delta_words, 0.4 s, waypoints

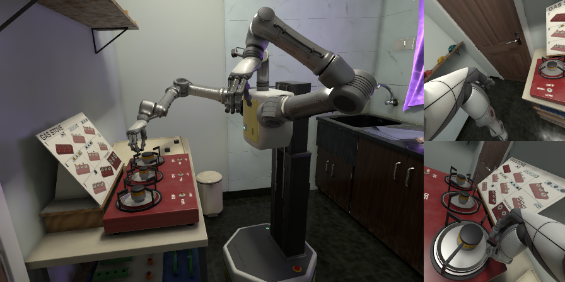R -382 395 1246, 4 99 -15, -51 -11 -85, 18, tips 16 33 133, 25 67 135, 7 68 135, -11 44 64. L 81 128 814, 0 100 0, 53 0 85, 104, tips 9 10 133, 25 -112 135, 6 -113 135, -11 -113 131. Base. Camera 535, -1 28 96, 100 4 0

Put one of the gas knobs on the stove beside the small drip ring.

R up 3 open 8t499496501i500505500m500505500r500499506 L right 0 B500500500
